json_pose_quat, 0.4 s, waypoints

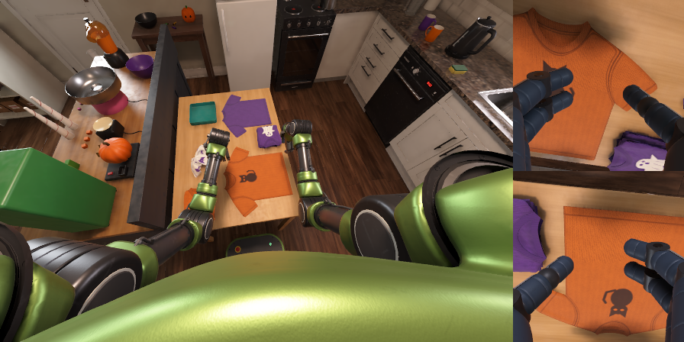R 609 -249 184, 0 0 -100, -98 -19 0, 46, tips 0 -32 146, 12 31 147, -12 31 147. L 607 88 185, 0 0 -100, 99 14 0, 45, tips 0 31 146, 12 -31 147, -12 -31 147. Base. Camera 96 -10 977, 43 -6 -90, -15 -99 0
{"right": {"position": [0.609, -0.249, 0.184], "rotation": [0.000, 0.771, -0.636, 0.000], "gripper": 0.046, "thumb": [0.000, -0.032, 0.146], "index": [0.012, 0.031, 0.147], "middle": [-0.012, 0.031, 0.147]}, "left": {"position": [0.607, 0.088, 0.185], "rotation": [0.001, 0.655, 0.755, 0.000], "gripper": 0.045, "thumb": [0.000, 0.031, 0.146], "index": [0.012, -0.031, 0.147], "middle": [-0.012, -0.031, 0.147]}, "base": [0.000, 0.000, 0.000]}

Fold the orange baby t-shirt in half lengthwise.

{"right": {"position": [0.609, -0.250, 0.060], "rotation": [0.005, 0.768, -0.640, -0.009]}, "left": {"position": [0.608, 0.087, 0.061], "rotation": [-0.008, 0.655, 0.755, -0.005], "thumb": [0.000, 0.031, 0.145]}}
